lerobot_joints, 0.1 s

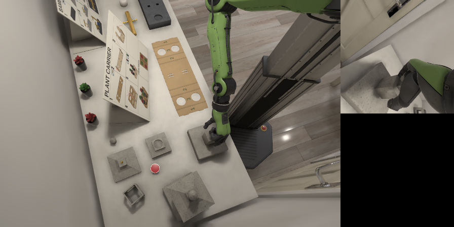R joints -48 46 112 -18 5, 267 -356 104, 25 -35 -90, 83 55 2, 45, tips 15 6 124, 15 87 126, 6 43 74, -10 40 66. Torso joints 937. Base. Camera 532 -516 931, -38 -2 -93, -14 99 3
{"j1.pos": -48.2, "j2.pos": 46.3, "j3.pos": 112.3, "j4.pos": -18.0, "j5.pos": 5.4, "grip.pos": 46, "thumb_x.pos": 14.9, "thumb_y.pos": 5.8, "thumb_z.pos": 124.0, "index_x.pos": 15.0, "index_y.pos": 87.4, "index_z.pos": 125.6, "middle_x.pos": 6.1, "middle_y.pos": 43.3, "middle_z.pos": 73.8, "ring_x.pos": -10.0, "ring_y.pos": 39.9, "ring_z.pos": 65.9, "t1.pos": 936.7, "forward.pos": 0.0, "left.pos": 0.0, "turn_left.pos": 0.0}

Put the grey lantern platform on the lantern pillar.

{"j1.pos": -48.8, "j2.pos": 47.7, "j3.pos": 113.2, "j4.pos": -18.6, "j5.pos": 6.7, "grip.pos": 47, "thumb_x.pos": 14.9, "thumb_y.pos": 5.9, "thumb_z.pos": 124.1, "index_x.pos": 14.9, "index_y.pos": 87.6, "index_z.pos": 125.6, "middle_x.pos": 6.2, "middle_y.pos": 43.2, "middle_z.pos": 73.5, "ring_x.pos": -10.0, "ring_y.pos": 39.9, "ring_z.pos": 66.0, "t1.pos": 936.8, "forward.pos": -0.1, "left.pos": 0.0, "turn_left.pos": 0.0}
